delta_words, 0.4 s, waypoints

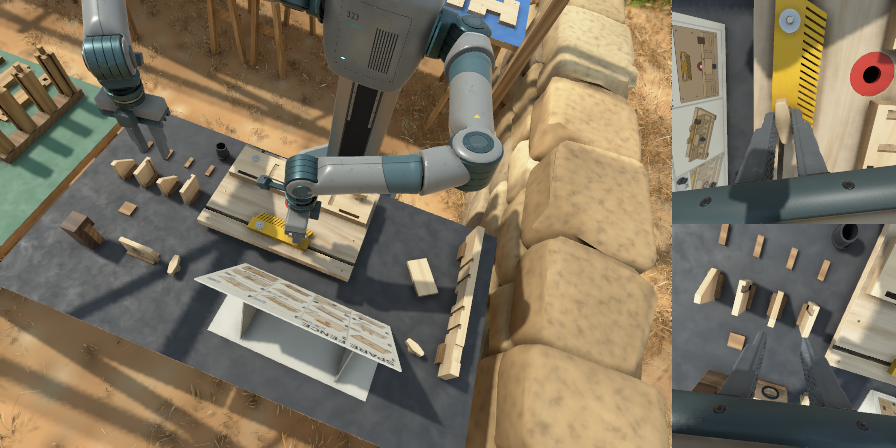R -352 747 583, 0 100 1, 98 0 -17, 42. L 11 849 424, 0 100 0, 15 0 99, 19. Base. Camera 1748, 11 87 48, 99 -13 0

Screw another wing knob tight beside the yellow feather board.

R right 0 tipaway 0 L down 2 cw 57 open 33 B500500500
